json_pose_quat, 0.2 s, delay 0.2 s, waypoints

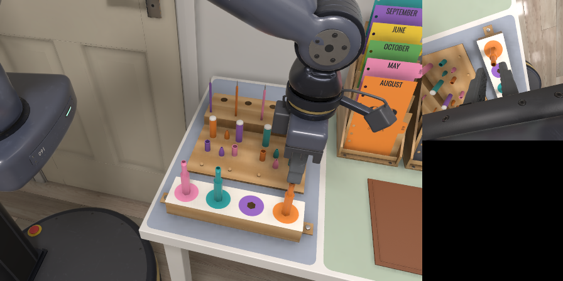R 626 -75 146, 0 0 -100, -16 -99 0, 23. Base. Camera 535 -436 537, -8 72 -69, 100 10 -2
{"arm": {"position": [0.626, -0.075, 0.146], "rotation": [0.000, 0.997, -0.082, -0.002], "gripper": 0.023}, "base": [0.000, 0.000, 0.000]}

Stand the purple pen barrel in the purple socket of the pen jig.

{"arm": {"position": [0.634, -0.057, 0.190], "rotation": [0.002, 0.997, -0.082, -0.003]}, "base": [-0.001, 0.000, 0.000]}
